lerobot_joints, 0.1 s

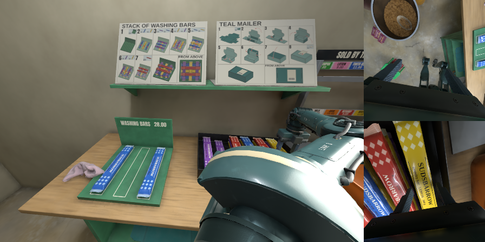R joints 84 124 -101 45 -78 81 -15, -73 -797 86, -2 -2 -100, -90 -43 2, 59. L joints 144 42 -119 94 -52 98 -136, 423 228 361, 0 0 -100, 0 -100 0, 110. Torso joints 348. Base. Head -55 26. Camera 82 -75 507, 52 -74 -44, -82 -57 0
{"right_j1.pos": 84.1, "right_j2.pos": 123.5, "right_j3.pos": -100.7, "right_j4.pos": 45.2, "right_j5.pos": -77.6, "right_j6.pos": 80.6, "right_j7.pos": -14.9, "right_grip.pos": 53, "left_j1.pos": 143.9, "left_j2.pos": 41.9, "left_j3.pos": -119.1, "left_j4.pos": 93.6, "left_j5.pos": -51.8, "left_j6.pos": 98.4, "left_j7.pos": -135.7, "left_grip.pos": 100, "t1.pos": 347.6, "forward.pos": 0.0, "left.pos": 0.0, "turn_left.pos": 0.0, "pan.pos": -55.0, "tilt.pos": 26.0}

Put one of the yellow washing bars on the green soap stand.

{"right_j1.pos": 87.1, "right_j2.pos": 122.9, "right_j3.pos": -104.8, "right_j4.pos": 44.6, "right_j5.pos": -77.5, "right_j6.pos": 78.4, "right_j7.pos": -15.0, "right_grip.pos": 53, "left_j1.pos": 143.9, "left_j2.pos": 41.9, "left_j3.pos": -119.2, "left_j4.pos": 93.6, "left_j5.pos": -51.8, "left_j6.pos": 98.4, "left_j7.pos": -135.7, "left_grip.pos": 100, "t1.pos": 347.6, "forward.pos": 0.0, "left.pos": 0.0, "turn_left.pos": 0.0, "pan.pos": -54.9, "tilt.pos": 26.0}
